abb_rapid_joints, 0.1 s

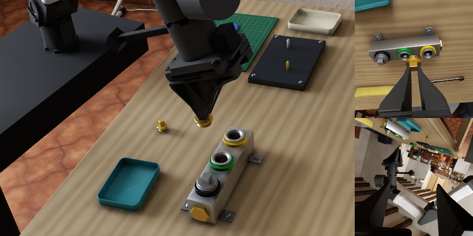R joints 41 -82 164 22 74 -18, 203 -134 167, 53 81 -25, -85 48 -24, 75. L joints 19 30 76 56 99 26, 482 166 111, 34 6 -94, -15 99 0, 11. Camera 871 -354 606, -51 61 -61, 82 56 -12
T_ROB_R: MoveAbsJ [40.6,-81.5,164.2,22.2,74.2,-18.4], vmax, fine, tool0;
T_ROB_R: g_MoveTo 75.0;
T_ROB_L: MoveAbsJ [18.7,30.3,76.1,55.7,99.3,26.2], vmax, fine, tool0;
T_ROB_L: g_MoveTo 10.8;

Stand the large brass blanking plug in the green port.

T_ROB_L: MoveAbsJ [19.1,37.1,67.4,59.4,100.8,31.7], vmax, fine, tool0;
T_ROB_L: g_MoveTo 0.8;
